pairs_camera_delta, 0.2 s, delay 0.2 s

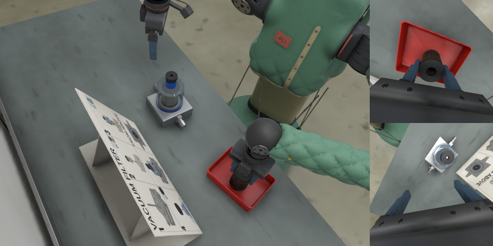R -83 -241 948, -8 56 82, -11 81 -57, 110. L 170 149 929, -9 56 82, 79 54 -29, 54. Camera 897, 9 -56 -82

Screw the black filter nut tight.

R: position x=-12 y=-16 z=+4 rotation rx=+0.4 ry=-0.2 rz=+0.1 grip=+1 | L: position x=-1 y=+1 z=+1 rotation rx=+0.0 ry=+0.2 rz=-0.1 grip=+26
